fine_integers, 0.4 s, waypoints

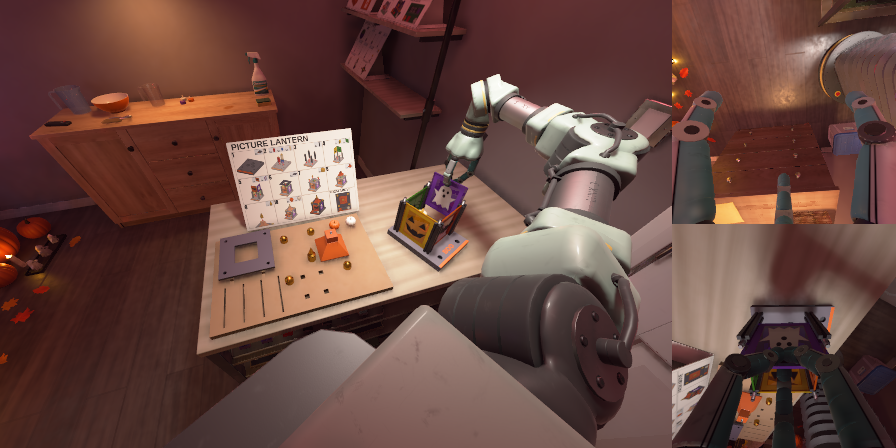R 325 -714 204, 0 5 -100, -86 50 3, 1, tips 0 -7 146, 6 3 146, -10 6 146. L 308 501 277, 0 0 -100, 0 -100 0, 142, tips 0 82 147, 71 -41 147, -71 -41 147. Base. Head -40 46. Camera 85 -53 645, 53 -45 -72, -65 -76 0
32459,-71390,20428,-15518,27053,689,78,0,-695,14586,597,297,14556,-992,592,14640,30805,50139,27727,31414,0,-36,14210,0,8201,14657,7109,-4105,14653,-7110,-4104,14652,0,0,0,-7011,7996

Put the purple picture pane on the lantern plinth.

32411,-71370,14874,-15483,27025,647,0,0,256,14051,-640,-341,13737,475,-254,13737,30793,50162,27717,31412,0,-36,14210,0,8202,14656,7110,-4106,14652,-7111,-4105,14652,2,13,2,-7003,7997
